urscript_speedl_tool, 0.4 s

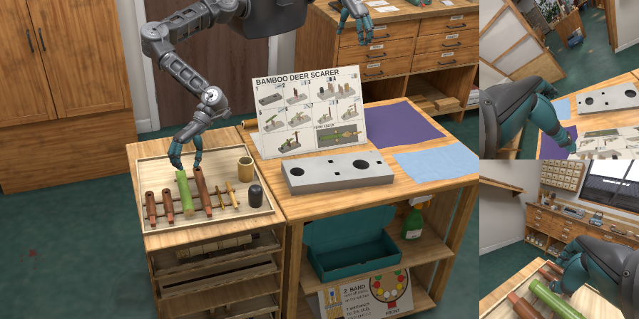R -174 893 1214, -1 91 -41, -85 -23 -47, 38, tips 15 21 124, 21 73 125, 4 73 125, -12 74 122. L 367 626 1570, 0 100 0, -54 0 84, 96, tips 15 12 123, 21 -106 124, 4 -106 125, -13 -107 122. Base. Camera 1786, -1 58 81, 100 2 0

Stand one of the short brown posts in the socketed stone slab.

speedl(in_tool([-0.085, 0.149, 0.153, 0.00, -0.11, 0.49]), a=5) # right
rq_move(154) # right
set_thumb([0.000, 0.000, 0.000]) # right
set_index([0.000, 0.000, 0.000]) # right
set_middle([0.000, 0.000, 0.000]) # right
set_ring([0.000, 0.000, 0.000]) # right
speedl(in_tool([0.000, 0.000, 0.000, 0.00, 0.00, 0.00]), a=5) # left
rq_move(0) # left
set_thumb([0.000, 0.000, 0.000]) # left
set_index([0.000, 0.000, 0.000]) # left
set_middle([0.000, 0.000, 0.000]) # left
set_ring([0.000, 0.000, 0.000]) # left
set_base([0.000, 0.000, 0.000])
